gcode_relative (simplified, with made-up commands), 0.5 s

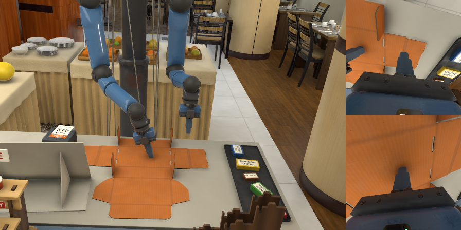R 455 62 796, 10 31 -94, 9 94 32, 0. L 404 238 892, 13 -1 -99, 10 100 0, 0. Base. Camera 1761 -69 1643, -89 15 -44, 14 99 6

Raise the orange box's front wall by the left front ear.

T1 G91 G1 X0.0 Y0.0 Z0.0 A0.0 B0.0 C0.0 S0.2
T2 G91 G1 X-86.5 Y-46.9 Z-3.2 A0.2 B-0.9 C-0.4 S0.4
